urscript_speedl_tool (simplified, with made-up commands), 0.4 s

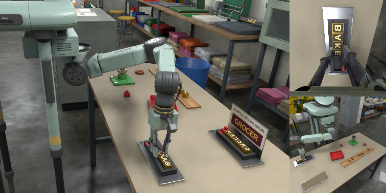R 82 563 784, 0 100 0, -95 0 -33, 28. Base. Camera 612, 2 42 90, 100 -5 0

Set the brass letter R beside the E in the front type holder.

speedl(in_tool([0.000, 0.001, 0.000, 0.00, 0.00, 0.00]), a=5)
rq_move(175)
set_base([0.000, 0.000, 0.000])
